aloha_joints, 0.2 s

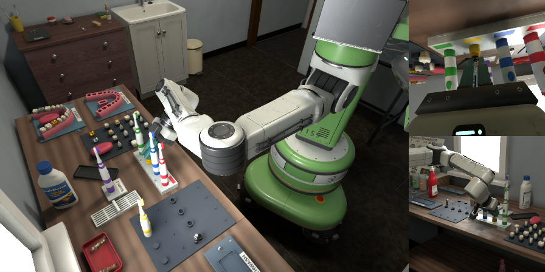R joints 16 88 99 109 -42 -96 -106, 627 -447 61, 66 -25 -71, 36 93 1, 10. Torso joints 209. Camera 1027 38 711, -61 -39 -68, -55 84 1
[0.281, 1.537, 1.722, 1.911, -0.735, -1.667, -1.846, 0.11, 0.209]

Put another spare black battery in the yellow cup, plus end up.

[0.281, 1.538, 1.721, 1.911, -0.737, -1.667, -1.846, 0.23, 0.209]
